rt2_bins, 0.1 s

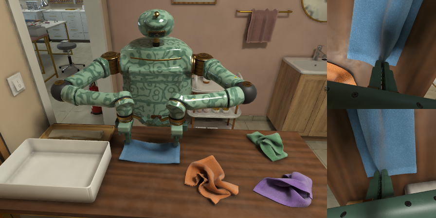R 398 -107 61, -8 0 -100, 100 0 -8, 4. L 408 113 62, -8 0 -100, -100 -1 8, 4. Base. Camera 1161 100 686, -86 -5 -51, -6 100 0

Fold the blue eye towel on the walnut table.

0 125 128 122 128 127 128 248 125 128 122 128 128 128 249 128 128 128
